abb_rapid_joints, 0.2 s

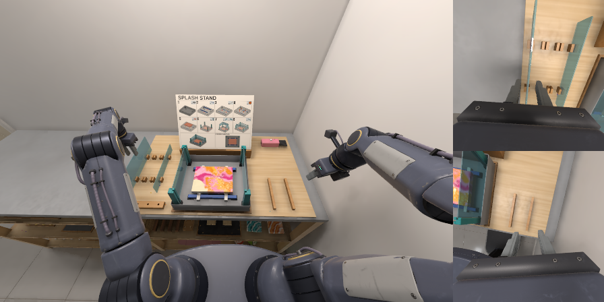R joints -104 14 -128 114 2 54 -41, 366 -329 262, 25 6 -97, 26 -97 0, 40. L joints 13 52 -31 44 7 77 -33, 580 492 147, 0 0 -100, -2 -100 0, 30. Torso joints 577. Base. Head 0 47. Camera 52 1 730, 68 0 -73, 0 -100 0
T_ROB_R: MoveAbsJ [-104.1,13.7,-127.9,114.1,2.5,54.4,-41.2], vmax, fine, tool0;
T_ROB_R: g_MoveTo 39.6;
T_ROB_L: MoveAbsJ [13.4,52.3,-30.7,44.0,6.9,77.0,-33.1], vmax, fine, tool0;
T_ROB_L: g_MoveTo 30.5;
Set_torso [576.7];
Set_base [0.0,0.0,0.0];
Set_head [0.0,47.0];

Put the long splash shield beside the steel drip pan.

T_ROB_R: MoveAbsJ [-104.1,13.7,-127.9,114.2,2.5,54.3,-41.2], vmax, fine, tool0;
T_ROB_L: MoveAbsJ [13.9,53.5,-30.7,45.7,7.6,74.1,-33.5], vmax, fine, tool0;
Set_base [-0.1,0.0,0.0];
